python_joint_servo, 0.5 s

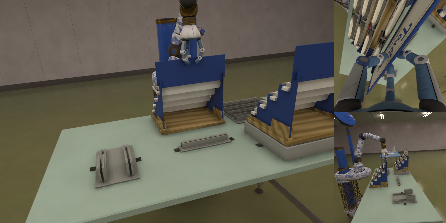R joints -50 19 -71 102 20 70 -27, 467 -61 331, 5 0 -100, 100 1 5, 27, tips 0 -15 147, 21 13 147, -21 13 147. Torso joints 521. Base. Camera 1434 -418 492, -91 22 -36, 26 96 -7
arm.servo_j([-0.870, 0.329, -1.243, 1.788, 0.352, 1.215, -0.480])
arm.gripper.move(0.027)
arm.move_thumb(0.000, -0.015, 0.147)
arm.move_index(0.021, 0.013, 0.147)
arm.move_middle(-0.021, 0.013, 0.147)
torso.move(0.521)
base.move(0.000, 0.000, 0.000)

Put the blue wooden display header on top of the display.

arm.servo_j([-0.947, 0.270, -1.314, 1.693, 0.286, 1.339, -0.425])
arm.gripper.move(0.063)
arm.move_thumb(0.000, -0.042, 0.147)
arm.move_index(0.036, 0.021, 0.147)
arm.move_middle(-0.036, 0.021, 0.147)
